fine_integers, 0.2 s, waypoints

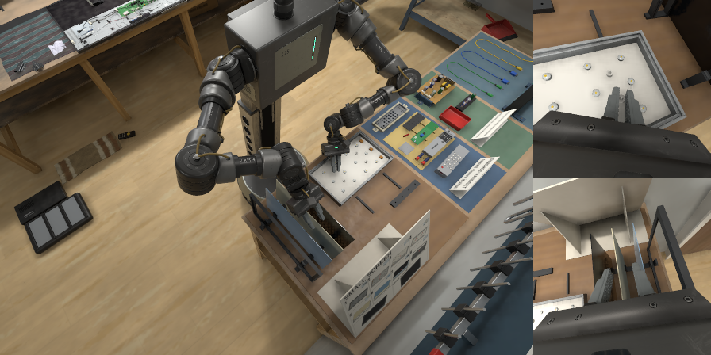R 577 -304 255, 67 1 -75, 1 -100 0, 36. L 436 -5 56, 59 -34 -74, -51 -86 -1, 11. Base. Camera 689 -577 1121, -36 26 -90, 64 77 -3
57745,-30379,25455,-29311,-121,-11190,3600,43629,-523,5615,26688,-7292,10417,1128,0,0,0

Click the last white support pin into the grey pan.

57754,-30360,25461,-29313,-121,-11190,3600,43647,-532,5250,26687,-7289,10414,0,-2,0,2
